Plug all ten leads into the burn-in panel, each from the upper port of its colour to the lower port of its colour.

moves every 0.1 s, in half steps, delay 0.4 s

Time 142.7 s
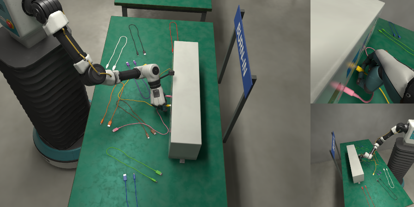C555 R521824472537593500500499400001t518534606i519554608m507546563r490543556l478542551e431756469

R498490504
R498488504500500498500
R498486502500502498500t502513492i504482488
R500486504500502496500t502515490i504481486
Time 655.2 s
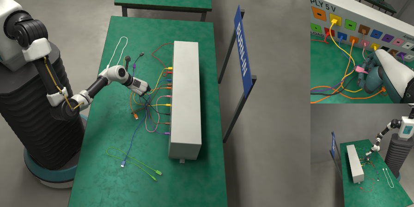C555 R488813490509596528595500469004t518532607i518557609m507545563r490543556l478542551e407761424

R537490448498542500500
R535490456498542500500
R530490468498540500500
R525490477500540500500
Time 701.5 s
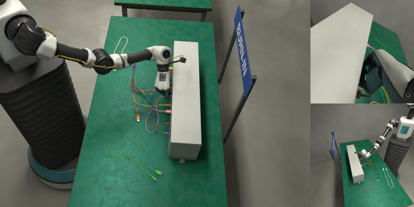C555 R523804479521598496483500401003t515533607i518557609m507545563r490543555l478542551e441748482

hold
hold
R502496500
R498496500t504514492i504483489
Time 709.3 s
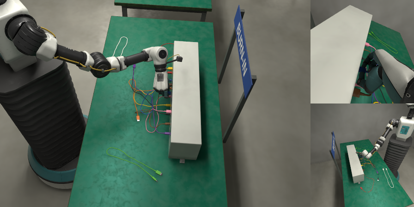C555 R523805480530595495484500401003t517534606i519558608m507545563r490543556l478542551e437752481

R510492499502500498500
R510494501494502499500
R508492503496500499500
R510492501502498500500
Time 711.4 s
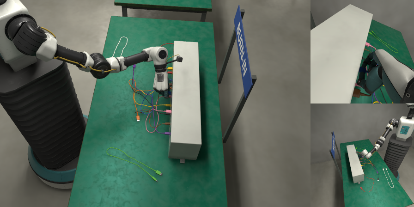C555 R523805480530595498484503401003t516534606i519558607m507545563r490543556l478542551e436753480

R508492499506500497500
R508490497508500497500
hold
hold
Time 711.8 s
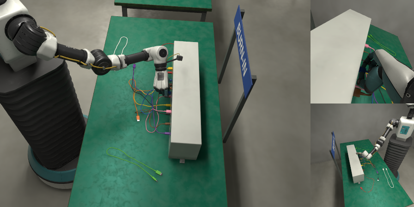C555 R523805480528595488484493402003t517534606i519558608m507545563r490543556l478542551e438750484

R508492499506500497500t506521487i504480486
R508494499510500497500t507523486i505478485
R510496499510502497500t506523485
Ri505478485
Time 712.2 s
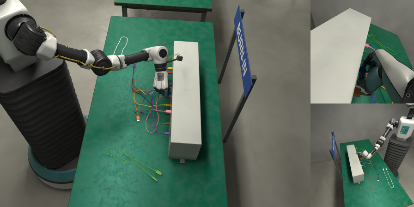C555 R523805480529595491484496401003t517534606i519558608m507545563r490543556l478542551e438751483

R512494500500504500500
R512492500496502501500t507523485
R512492500500500500500
R512494498506498497500
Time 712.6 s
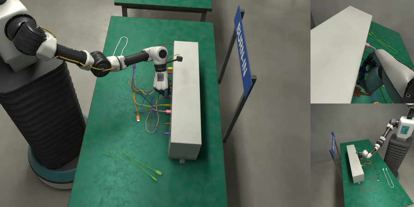C555 R523805480530595495484500401003t517534606i518558607m507545563r490543556l478542551e437752482

R514494500502500498500
R514492500496502499500t503522486i505478484
hold
R512490500502498500500
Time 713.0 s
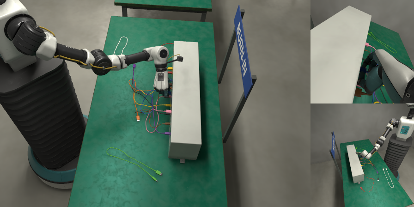C555 R523805480529595494482499402002t517535605i518558607m507545563r490543556l478542551e438750483

hold
hold
hold
R504494501
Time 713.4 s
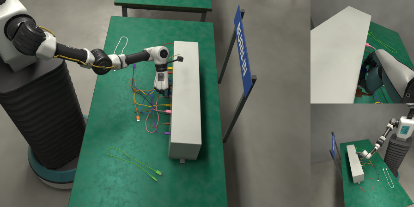C555 R523805480530595493482498402002t516535605i518558607m507545563r490543556l478542551e439750483

R500496500t506517491i504482489
R498496500t502506497i501493497
Rt500499500i500501500
Rt499496501i500502500
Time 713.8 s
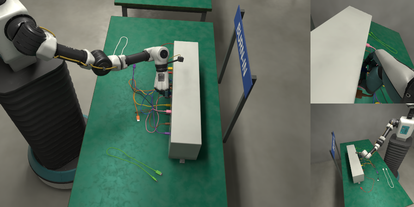C555 R524805479530595494482499402002t514535605i518558607m507545563r490543556l478542551e439750482

Rt500495501i500504499
Rt502493500i500506499m500499505r500498504l500499501
Rt503494500i499505500m500499506r500499504l500498505
Rt503498500m500500506r500498507l500499504
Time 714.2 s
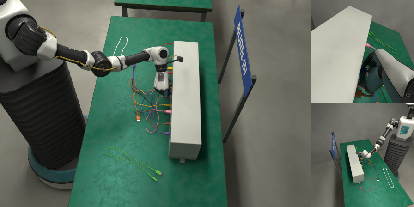C555 R524805479530595494483500402003t514535606i518560608m507545563r490543556l478542551e438751482

Rm500500506l500499503
R488496500500492500500t502501501m500500505r500500504l501500502
R476496500500486500500i500499500m500499504r500500502
R469496498500484500500r500500502l501500502
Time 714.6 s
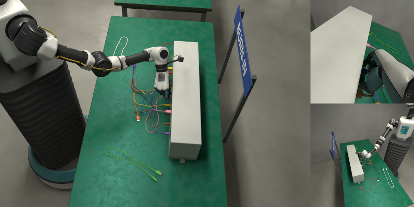C555 R524805479530595494483500401012t515528606i518566607m507544567r490541559l478540553e438751482

R474494500500486498500r500500502l500500502
R482496501500490500500r500500502
R492496499500496500500l500500502
R498496500m500500501
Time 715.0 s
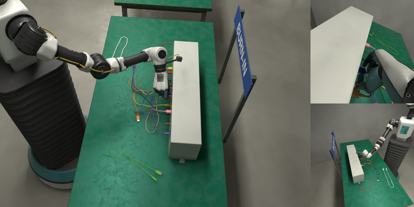C555 R523805479530595495486500401013t517528607i517567608m507544572r490541564l478540556e435755479

hold
hold
R498496500500504500500
R498496500500510500500
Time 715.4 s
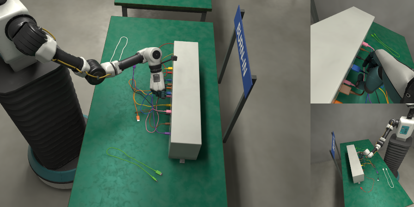C555 R519804479530595498495500400012t518528607i517566608m507543574r490541566l478540559e430759476

R498498500500512500500
R498498500500510500500
hold
hold
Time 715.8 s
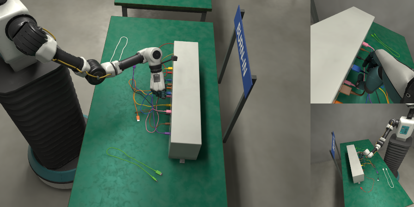C555 R519805479530595498494500400012t518528607i517566608m507543574r490540566l479540559e431759476

hold
Rt500505500i501495500
hold
Ri501495500
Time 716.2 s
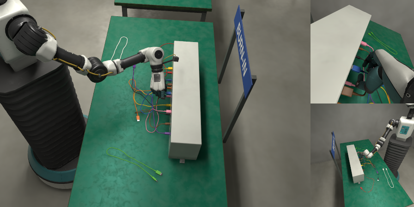C555 R519805479530595496487500401012t518528607i517566608m507543574r490540566l479540559e432757478

Ri501495500
Rt500499499i500495500
Rt500496499i500495500
Ri500495500
Ri501495500
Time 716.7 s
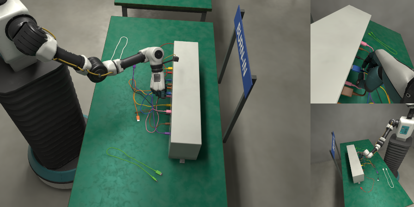C555 R519805479530595496487500401005t518532607i518561608m507543574r490540566l479540559e432757478

Rt500502500i500498499
Rt501510497i502493495m500500498r500500498l500500498
R498496500t502517493i503487491m500500497r500500497
Rt502516492i503487491m500500497l501500497
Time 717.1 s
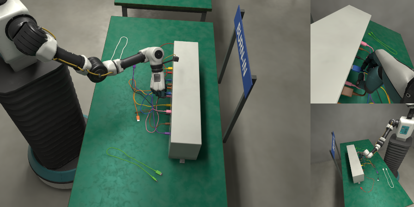C555 R519805479530595496487500401005t518530606i519555608m507543574r490540566l479540559e432757478

Rt501516491m500500497r500500497
Rt502517489i503485489m500500497r500500497l501501498
Rt503519487i504483487m500500497l500500498
Rm500500497r500500497l500500498
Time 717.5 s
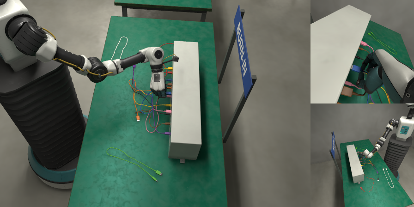C555 R519805479530595496487500401001t518533606i520553607m507543573r490541565l478540558e432757478

Rm500500497l500500498
Rt503521486i505480486m500500497r500500497l500501498
R497496496
R499496494500502500500t503522486m500500497r500501498l500501498
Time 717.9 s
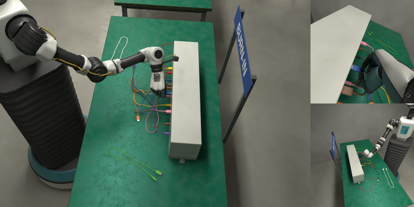C555 R519805479530595496488500401000t517534607i519553608m507543569r490540561l479540555e432757478

R499496494
Rt503523484i505479484m500501498r500501498
R499496494
R501494494
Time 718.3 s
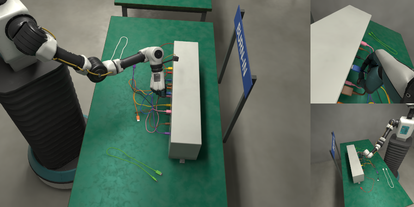C555 R519805479530595496488500401000t517534608i519553608m507543566r490540558l479541553e432758478

Rt503524484m500501499r499502499l500501499
hold
R501496496
hold
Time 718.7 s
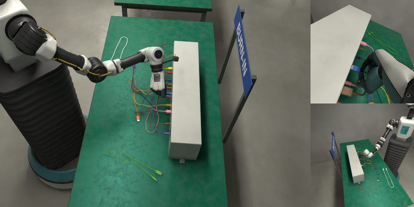C555 R519805479530595497487500401000t517534608i519552609m507544563r490541557l478541551e432758478

hold
R497498496
R495498497
R495500497
R493500497
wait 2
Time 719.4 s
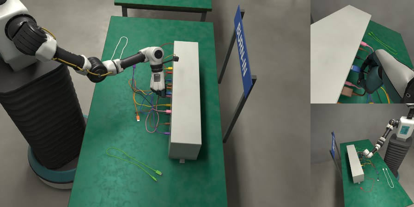C555 R519804479530595497487500401000t517534608i519552609m507545562r490543556l478542551e432758478

hold
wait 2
R498498498
R502496498
R504494499498504500500
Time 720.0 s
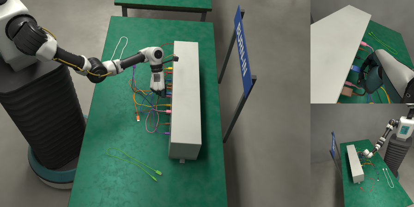C555 R519804479530595497487500401000t517534608i519552609m507545562r490543556l478542551e432758477

R506492499
R508494499500500498500
R510494497500496498500
R510494497500500498500
R512492500500504498500
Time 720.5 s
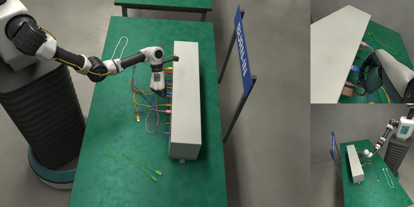C555 R519804479530595496487500401000t517534608i519552609m507545562r490543556l478542551e433757478

R514492500500502498500
R514494498500498498500
R516492498
hold
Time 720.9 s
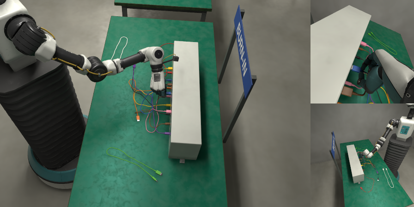C555 R519804479530595496487500401000t517534608i519552609m507545562r490543556l478542551e433757478

hold
R510494499
R506496499
R502496498
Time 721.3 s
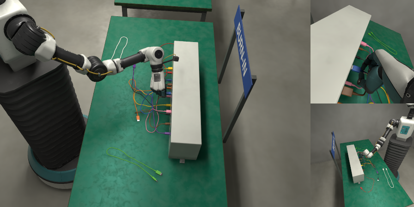C555 R519804479530595496487500401000t517534608i519552609m507545562r490543556l478542551e433757478

R498496498
hold
hold
hold
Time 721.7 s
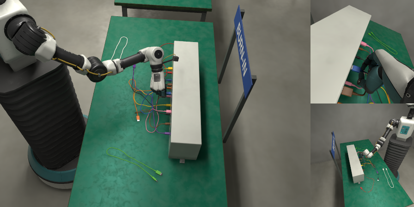C555 R519804479530595496487500401000t517534608i519552609m507545562r490543556l478542551e433757478

R498494500
R498492498
R498490498
R498492498
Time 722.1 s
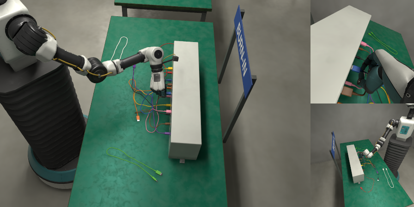C555 R519804479531595496487500401000t517534608i519552609m507545562r490543556l478542551e432758477

hold
hold
R498494498501502504500
R498494498501502510500
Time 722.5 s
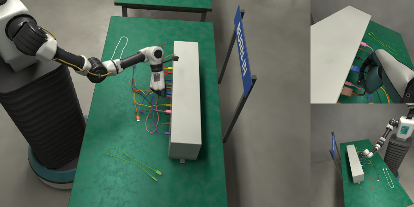C555 R519804479530595496487500401000t517534608i519552609m507545562r490543556l478542551e432758477

R498494498500502512500
R498494498500500512500
R498494498501500508500
hold
hold
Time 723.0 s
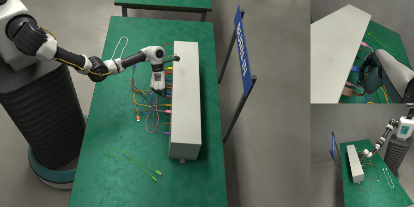C555 R519804479527596497487500401000t517534608i519552609m507545562r490543556l478542551e433757478

R498496500498502498500
R500496502499506496500
R503498504501508494500
R505498503503510493500
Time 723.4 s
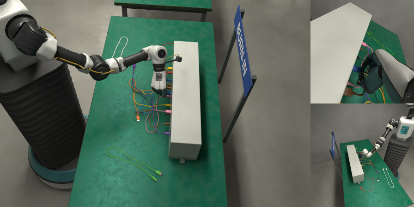C555 R519804479522598498487500401000t517534608i519552609m507545562r490543556l478542551e435755479

R504498501497506490500
R506498499490500489500
R506498497497492490500
R507496495505488495500
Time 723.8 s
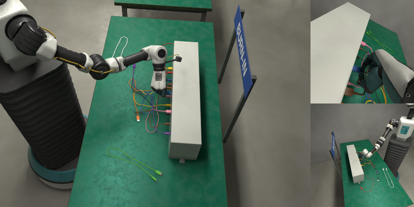C555 R519804480524597497483501401000t517534608i519552609m507545562r490543556l478542551e436754479

R507494495503492504500
R508492499495496509500
R508490501497502508500
R508492503505506505500
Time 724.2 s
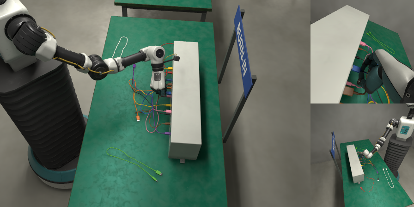C555 R519804480529596494484499401000t517534608i519552609m507545562r490543556l478542551e434755480

R508494501504506497500
R508496501499502492500
hold
hold
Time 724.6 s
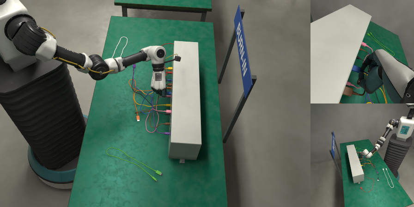C555 R519804479524597496487499401000t517534608i519552609m507545562r490543556l478542551e435755479

R506496499
R502496500
R500498498
R498498498
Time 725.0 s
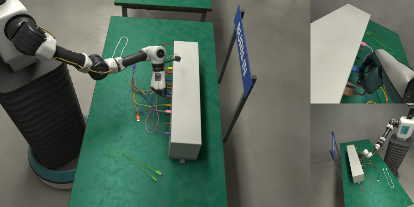C555 R519804479526596496485500401000t517534608i519552609m507545562r490543556l478542551e435755479

hold
hold
R496498501502502500500
R494498501
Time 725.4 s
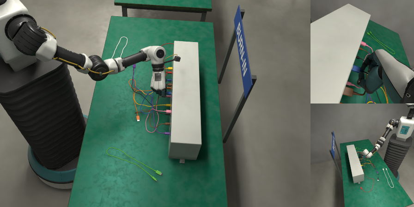C555 R519804479527596496485500401000t517534608i519552609m507545562r490543556l478542551e434756479

R494498499498500500500
R492498499494500501500
hold
R492498499500500500500
hold
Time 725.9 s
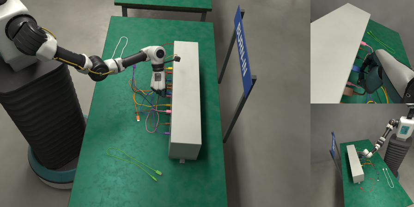C555 R519804479527596497485501401000t517534608i519552609m507545562r490543556l478542551e434756478

hold
R494498499500502500500
hold
hold
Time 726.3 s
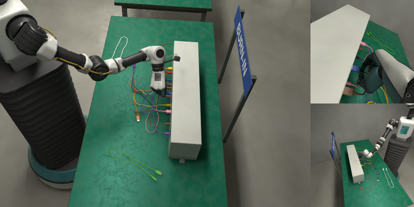C555 R519804479527596495485499401000t517534608i519552609m507545562r490543556l478542551e434756479

R498496498
R502496500
R506494499
R510494499500500502500
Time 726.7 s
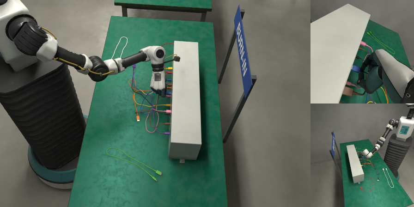C555 R519804479527596496485500401000t517533608i519552609m507545562r490543556l478542551e434756479

R512494500504504501500
R514494500506506497500
R514496500497504492500
R514496500488500490500
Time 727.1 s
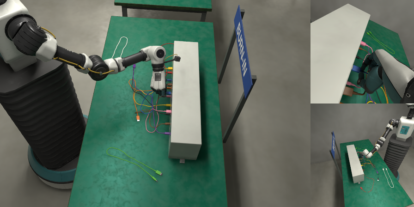C555 R519804479526596496485500401000t517534608i519552609m507545562r490543556l478542551e434755479

R516496498495494493500
R516494496508490497500
R516490496505492503500
R516488498493496507500
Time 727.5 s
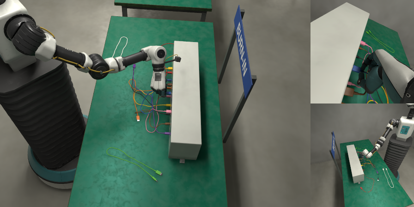C555 R519804480527596496482501402000t516534608i519552609m507545562r490543556l478542551e435754480

R516490502497502507500
R516492502507506503500
R516492502506506497500
R516494500499502492500
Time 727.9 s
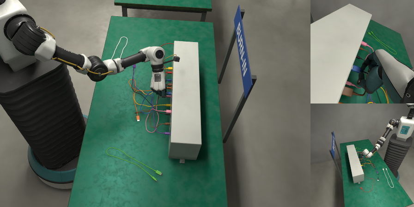C555 R519804479527596497487500401000t516534608i519552609m507545562r490543556l478542551e434756478

hold
R510494501497500496500
hold
hold
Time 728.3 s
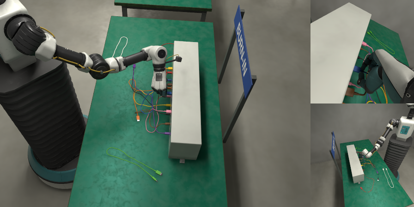C555 R519804479525597498485501401000t517534608i519552609m507545562r490543556l478542551e436754479

R512494500502502500500
R514494500504504499500
R514494500497500496500
R514494498493496495500
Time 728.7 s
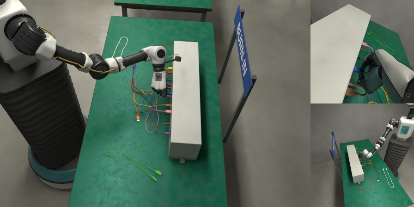C555 R520804479527596496485500401000t517534608i519552609m507545562r490543556l478542551e436754480

hold
R514494500500500500500
R514494500502502500500
hold
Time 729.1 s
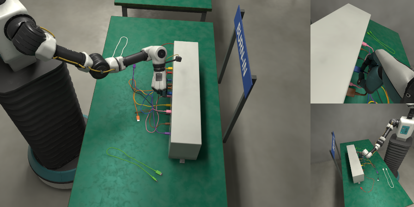C555 R520804479527596496485500401000t516534608i519552609m507545562r490543556l478542551e436754480

hold
R508496499
R504496497
R500498498
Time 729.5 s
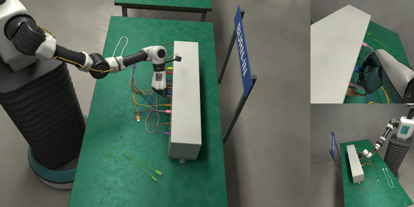C555 R520804479526596496485500401000t517534608i519552609m507545562r490543556l478542551e436754480

R496498499
R494498499
R492498499
hold
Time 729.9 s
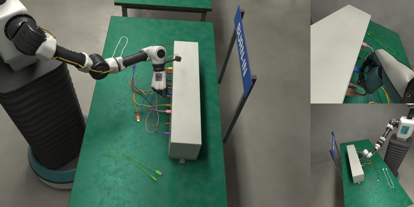C555 R520804479527596496485500401000t517534608i519552609m507545562r490543556l478542551e435754480

hold
R496498499500500502500
R498498498501500504500
hold
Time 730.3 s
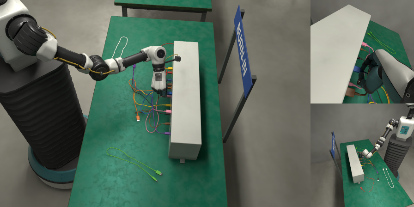C555 R520804479528596496485500401000t517533608i519552609m507545562r490543556l478542551e435755479

hold
Rm500500501
Rt503518490i503487489m500499503r500499502l501499502
Rt501505495i500502496m500498507r500498506l501499503
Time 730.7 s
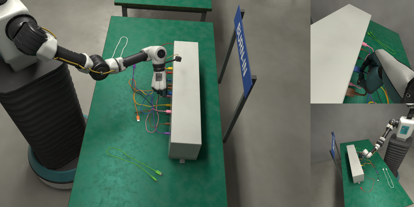C555 R520804479526596496485500401000t517533608i519552609m507545562r490543556l478542551e435755479

Rt501495498i499513498m499499509r500499506l501498507
R496496499t500492499i498515499m499500508r500498508l500499504
Rt500491500i498514501r500499505
Rt500496500i499505501l500500502
Rm500500502r500500501
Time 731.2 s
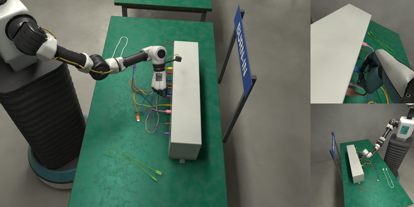C555 R520804479526597496485500401000t517534608i519554607m507543567r490541559l479541553e435755479

R496496503t500501499m500500501r500500501
R490486501499498496500t500501500
R482478501499496492500l500499501
R476482502498492486500
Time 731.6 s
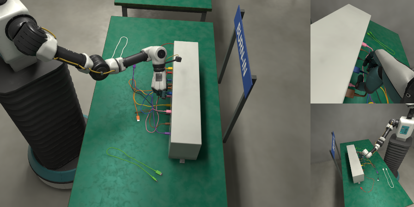C555 R520804479526597496485500401016t517525607i517568608m506544573r490540565l478540557e435755479

R476488502497488480500
R480494501499488482500
R484494498500490486500
R492494499499494492500
